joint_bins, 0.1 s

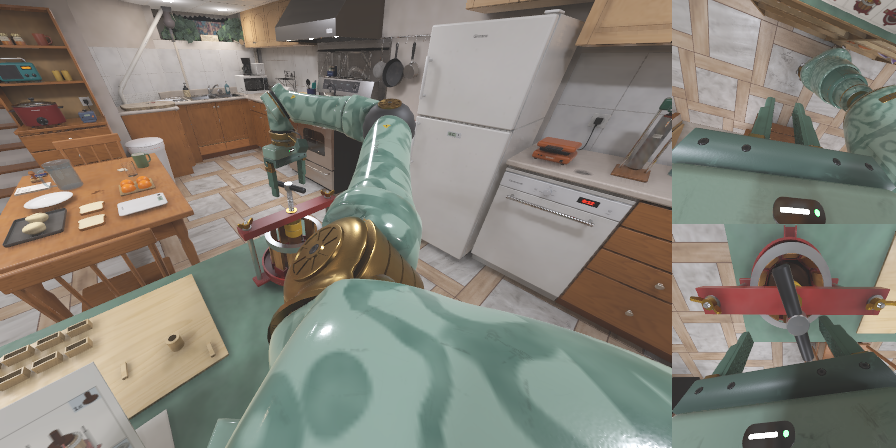R joints 55 111 -54 78 -113 111 -32, 233 -706 294, 0 0 -100, 54 84 0, 92. L joints 123 59 -96 119 154 -123 62, 376 262 350, -1 0 -100, -66 -75 0, 26. Torso joints 391. Base. Head -86 35. Camera 55 -89 596, 6 -82 -57, -100 -7 0

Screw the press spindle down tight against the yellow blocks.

130 131 125 135 130 126 133 214 128 128 128 128 128 128 128 61 128 128 128 128 128 128
